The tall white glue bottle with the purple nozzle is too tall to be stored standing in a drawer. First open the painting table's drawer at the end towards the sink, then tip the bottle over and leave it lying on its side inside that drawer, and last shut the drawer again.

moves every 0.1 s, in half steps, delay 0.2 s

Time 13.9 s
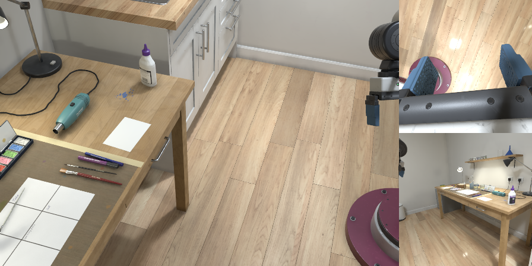C542 R615679460505582444402492481094e729558556

hold
R486510508502502504500
R464524519504506509494
R440542529508510514500
R423552538509514518491
R414560544511516521500
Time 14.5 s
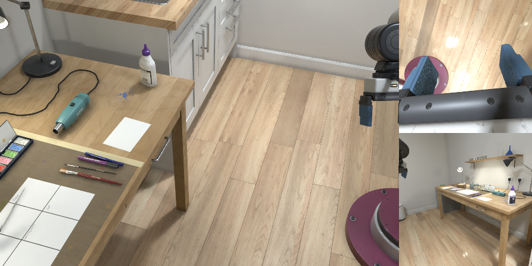C542 R610682463499584445402488483089e728558555

R412560544510516524496
R412562544510516524500
R411560547512516523496
R411560547512518523500
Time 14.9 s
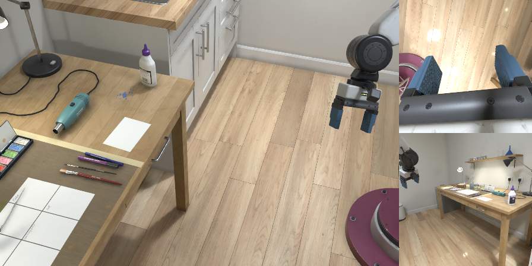C542 R592694472481586452404475493081e718560551

R412560544512518523496
R413560546512516523500
R411560547512516523497
R411560547510516524500
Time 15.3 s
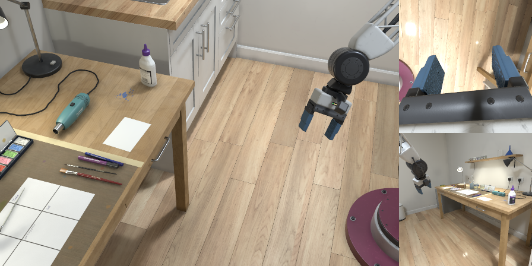C542 R574707482462585463408460501073e706564546

R413560546510516524496
R413558546512516523500
R411558547512518523497
R413558546512518523500
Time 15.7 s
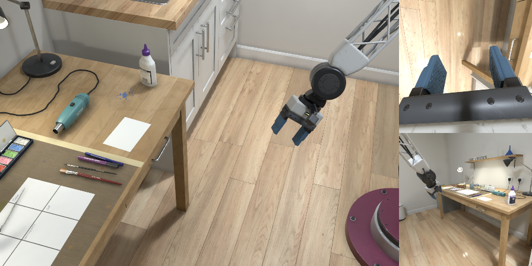C542 R555720492445580474417445507066e691570543

R413558546510516524496
R414558548510516524500e416548485
R413556546512516523496e411548484
R413558546512516523500e410552485
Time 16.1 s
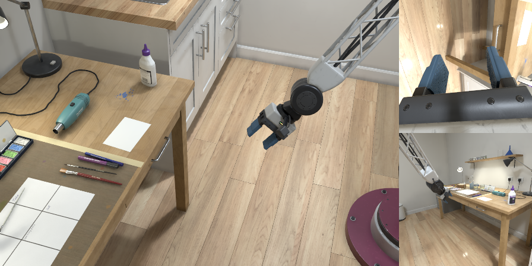C542 R537732502431571488428432512059e673578539

R414558548510516524497
R416558547510516524500
R415556546512516523496
R415556546511516521500
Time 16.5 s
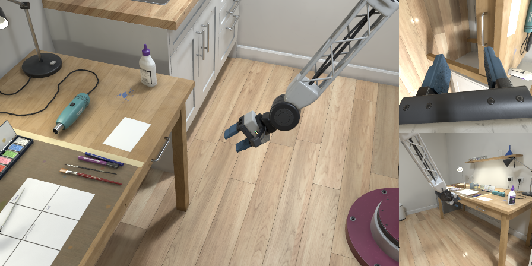C542 R518744512420560501441420513052e654589536

R415556546509516522496
R416556547510516524500
R418556547512518523497
R421554545512516523500
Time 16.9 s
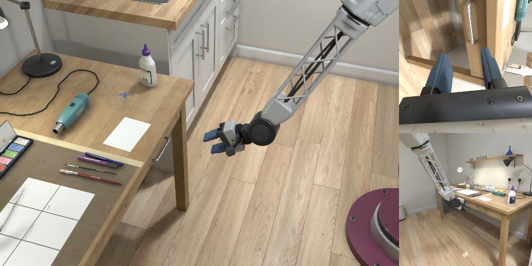C542 R501756522412546515456411513044e637604535

R426552541511514521500
R440542533507512517500
R457530522505508513500
R475516512503504507500
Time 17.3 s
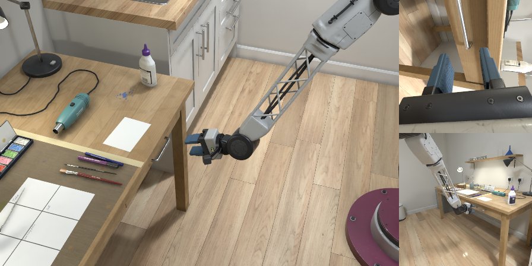C542 R486766531409532527469405510041e620622535

hold
R498500501
hold
R500500500500500500497
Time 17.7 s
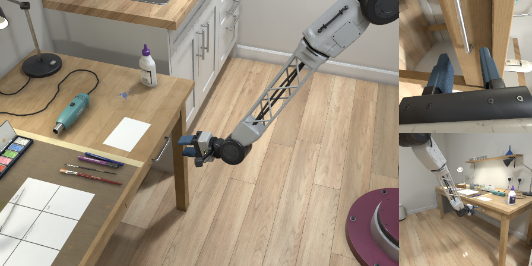C542 R480770534409526531475404509041e615629535

R488504498
R469510498500500500494
R449514497
R434514497500500500494
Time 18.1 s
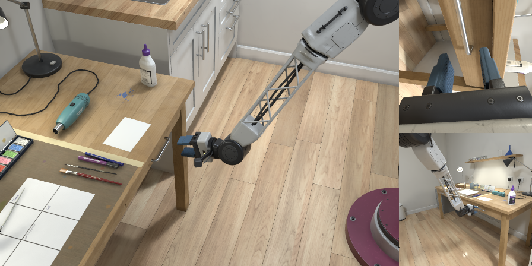C542 R478770534409526531475404509041e614629535

R435516499
R448516504
R461510505
R471506508
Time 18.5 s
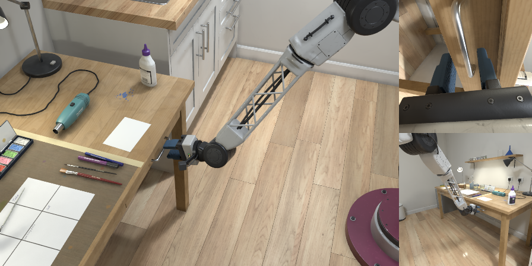C542 R465774534409526531475404509034e607637535

R483506507
R493502503
hold
R500500500500500500466
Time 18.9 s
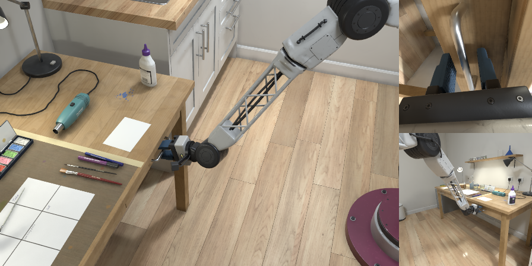C542 R460775535409526531475404509034e603641536

hold
hold
hold
hold
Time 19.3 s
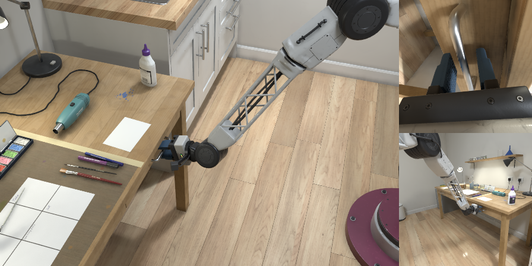C542 R460775535409526531475404509032e603641536

hold
hold
hold
R521500494
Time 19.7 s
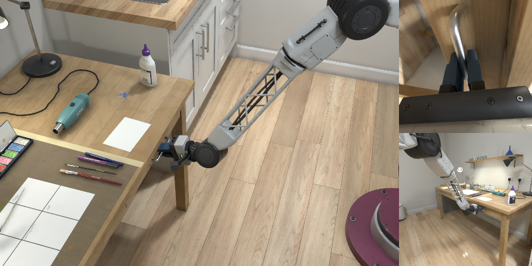C542 R460775535409526531475404508010e603641536

R544500486
R566500477
R580500474
R587500471
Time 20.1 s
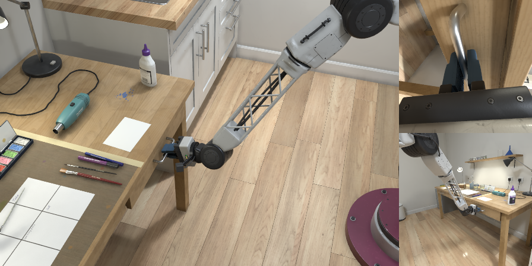C542 R464775534409526531475404508010e605639535

R589500470
R589500470
R589500468
R589500468
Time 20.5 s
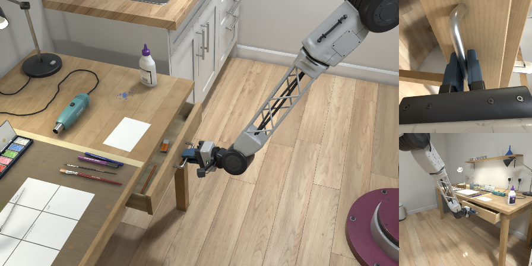C542 R482775528409526531475403508010e613632531

R590500467
R590500467
R588500466
R586500467
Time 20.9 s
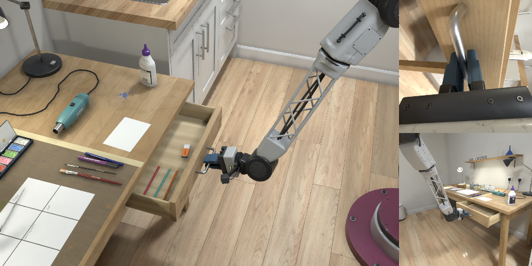C542 R503775521409526531475403508010e622627527

R584500468
R576500469
R563500474
R546500479
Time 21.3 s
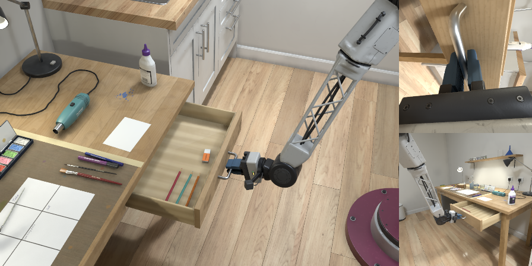C542 R522775515409526531475403508010e631622522

R531500485
R515500489
hold
hold
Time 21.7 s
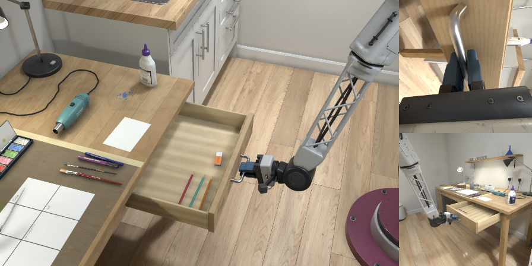C542 R531775512409526532475404508010e636619520

hold
R500500500500500500500
hold
hold
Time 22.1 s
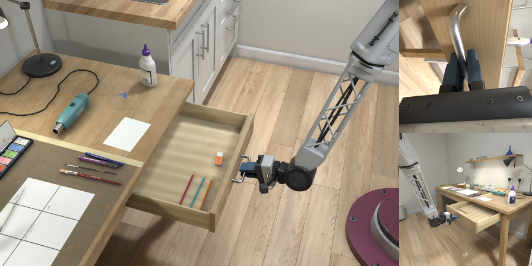C542 R531775512409526531475404508010e636619519

hold
R500500500500500500526
hold
hold
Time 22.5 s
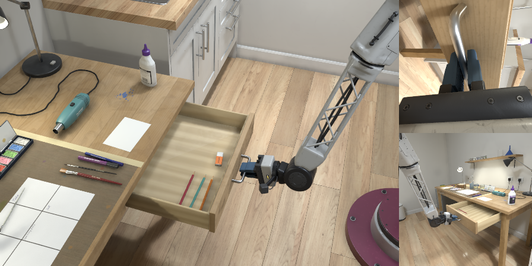C542 R531775512409526531475404508010e636619519

hold
hold
hold
R509498496
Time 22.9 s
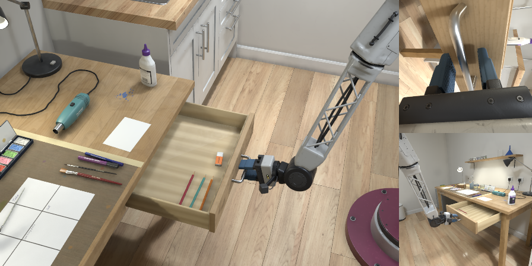C542 R531775512409526531475404508036e636619519

R531490485498500501500
R547474483495500498509
R545446493489502489500
R532422509484504481521
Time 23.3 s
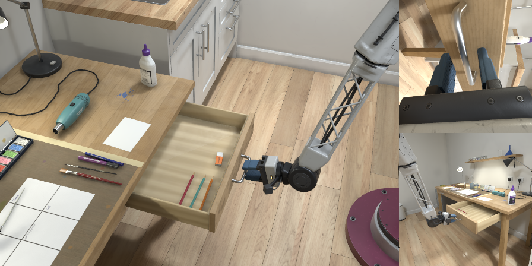C542 R535774510409527531475404509036e638618519

R509408522478506477500
R490410534473508476531
R475420545469508478500
R465434557469508478513
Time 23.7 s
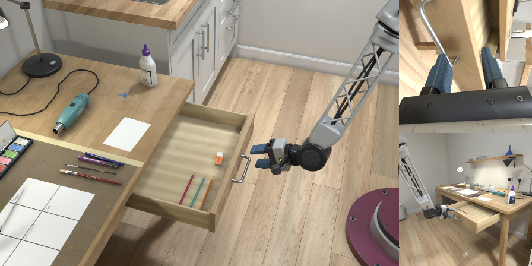C542 R540757512414542529463410523052e651601524

R456448568468510479500
R447460576468510481504
R440476581472510483500
R436486582472510485503
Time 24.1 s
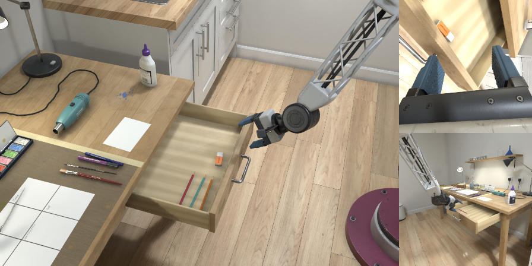C542 R532744525424561522453424545076e659588536

R436490582471508488500
R436490582470508491503
R436492580471506492500
R434492581472504494503
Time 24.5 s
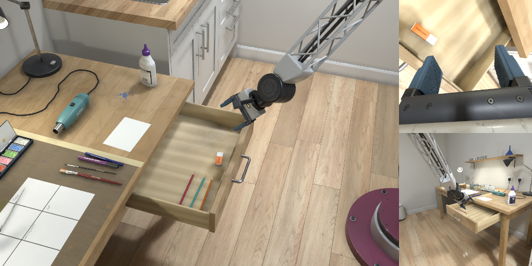C542 R519741542431572513450441563082e654585546

R434490581472504496500
R436490580471504497503
R436490580471502499500
R434490581470500501503
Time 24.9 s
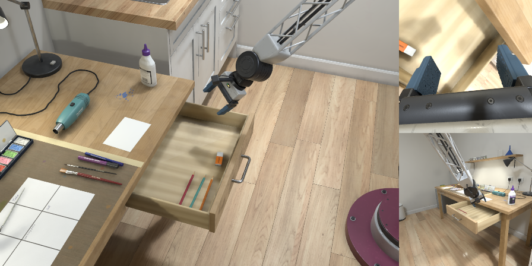C542 R507740558434575501450455574085e651591557

R434488581471498503500
R434488581470498506500
R434488581471498508500
R434490581471496509500
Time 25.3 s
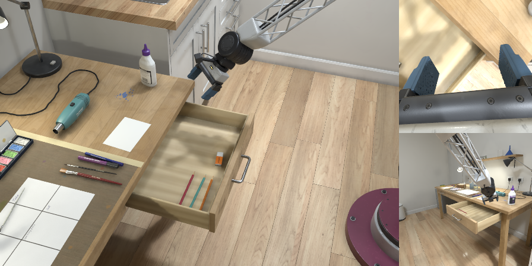C542 R491737577434573483450474583091e649604567

R433490579472496511500
R433488579473494513500
R431486580474494515500
R433488579474494517500
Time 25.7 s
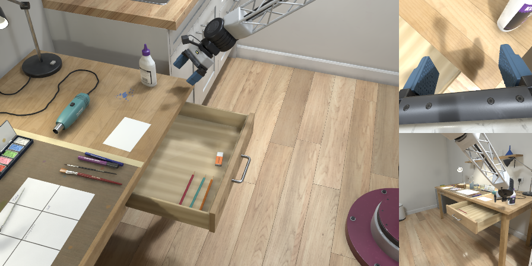C542 R478735595430564467449489585091e641617578

R439488572476494516500
R448490562480494515500
R461494546486494512500
R475496530490496508500
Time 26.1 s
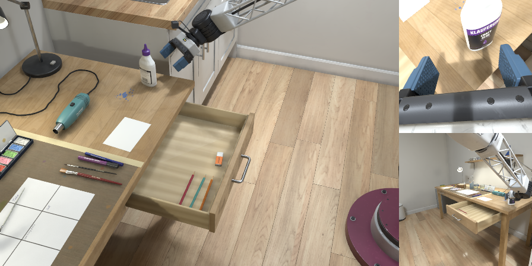C542 R464732611426549453446498584091e631629589

hold
R497500503
hold
hold
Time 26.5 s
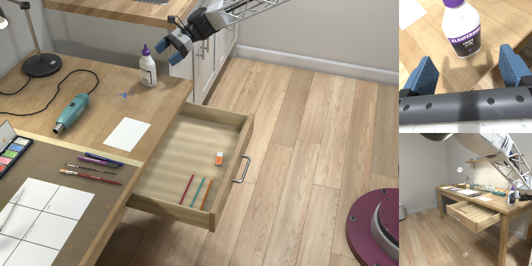C542 R460731616425542449444500583091e626635595

hold
hold
hold
hold
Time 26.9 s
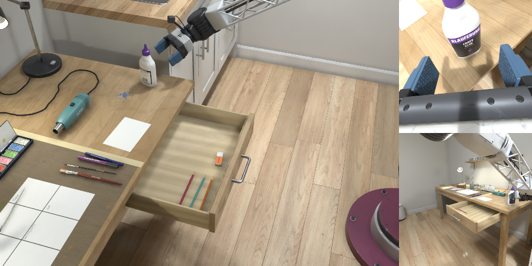C542 R460731616425542449444500583091e626635595

R486508486500498500500
R468518474500496500500
R455526464500494500500
R447528461500494500500
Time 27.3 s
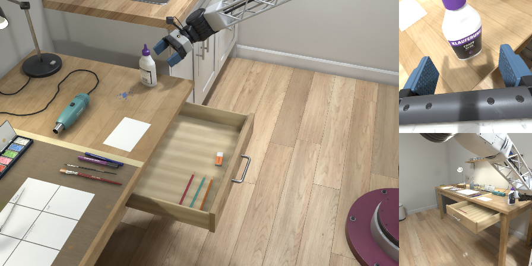C542 R459731615425542449443500582091e625635594

R450528462500494500500
R459524467e468538491
R469516476
R478512483
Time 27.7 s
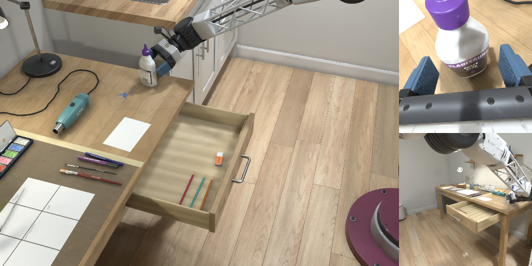C542 R447738607428542445439500580091e616643593

R488506492
hold
hold
R500498500500500500460
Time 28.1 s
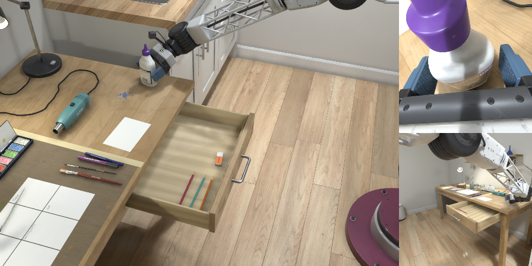C542 R444740604428542445439500580091e613647592

R500500500500500500460
R500500500500500500460
hold
R500500500500500500460
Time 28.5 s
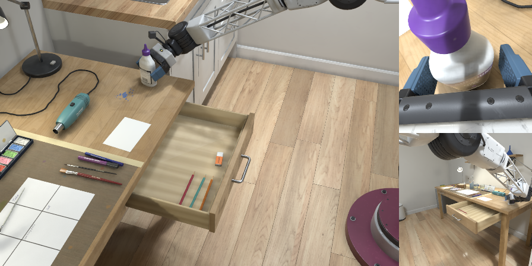C542 R443740604428542445439500580091e613647592

R500500500500500500460
R500500500500500500490
R500500500500500500490
R500500500500500500490
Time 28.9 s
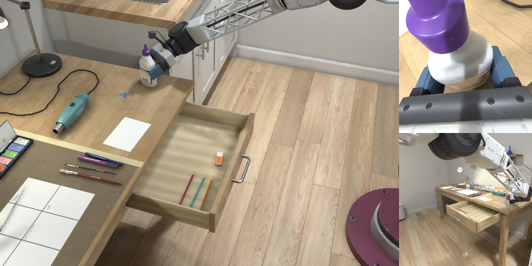C542 R443740604428542445439500580065e613647592

hold
hold
hold
hold
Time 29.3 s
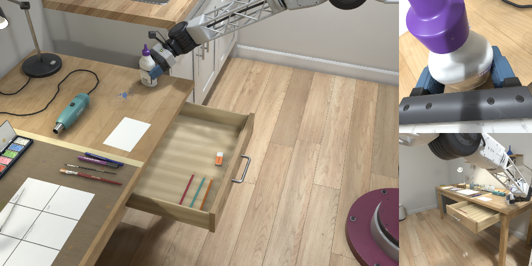C542 R443740604428542445439500580065e613647592

hold
hold
R501500502
hold
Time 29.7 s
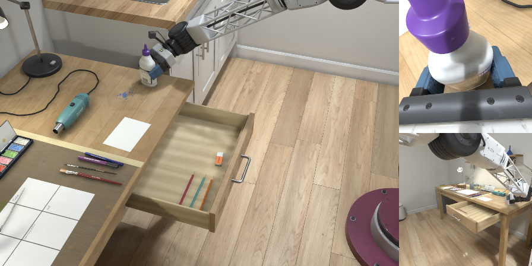C542 R443740604428542445439500580065e613647592

hold
hold
R500472500508496499500
R504448498516490496500
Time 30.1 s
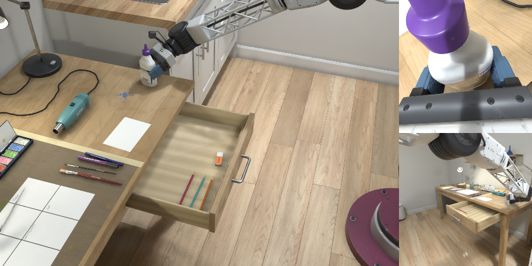C542 R443740604428542445439501580065e613647592

R513436488523486493500
R525456477530484488500
R535472464531482487500
R542490459531482487500
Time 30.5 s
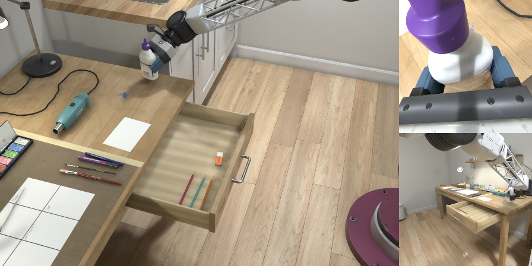C542 R445731602434552446433493574065e614640591

R548506452531482487500
R549508450534480488500e522462465
R549512450534480488500
R549512450531482487500
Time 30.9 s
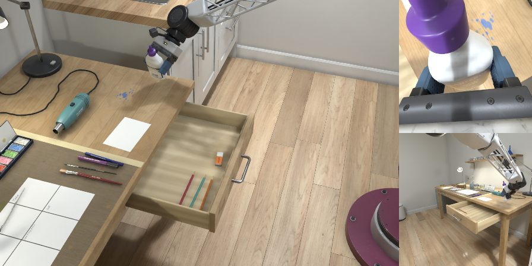C542 R453729594445568451425485564065e618628585

R551512449531482487500
R551510449531482487500
R549508452532482489500
R549510452534482488500
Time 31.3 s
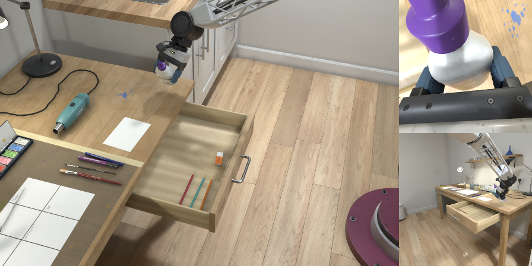C542 R465732582459584464414478546065e622621577

R549510452533482486500
R549510450531482487500
R548512452531482487500e518484460
R546510453533482486500
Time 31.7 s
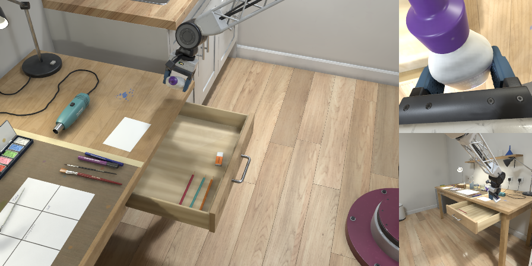C542 R475735572470594481407477529065e626613569

R546516455533482486500
R545518456532482489500
R541520457532482489500
R541526462531482487500
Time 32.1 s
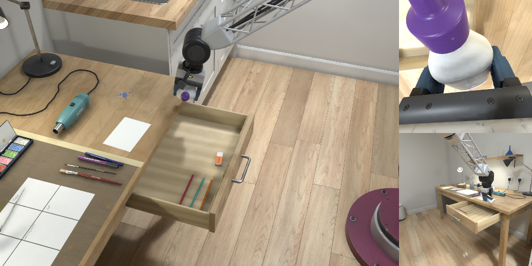C542 R484737563480598500403480511065e629610560

R537534468533482486500
R530544473534482488500
R519564484532482489500
R510582492530482488500
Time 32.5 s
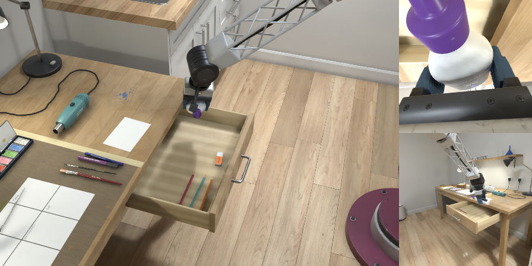C542 R492743555488597521401489494065e630610552

R506590500526486489500
R503590501519490494500
R500582500
R500572500
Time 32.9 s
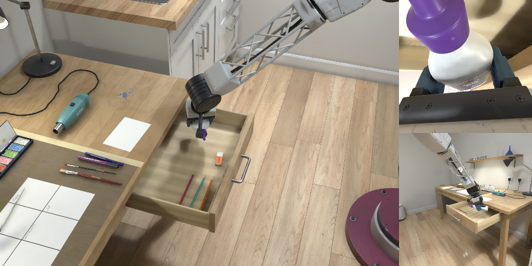C542 R494760554492592539402499481065e624619547

R500558500500500500500
R502542499
R502522499
hold
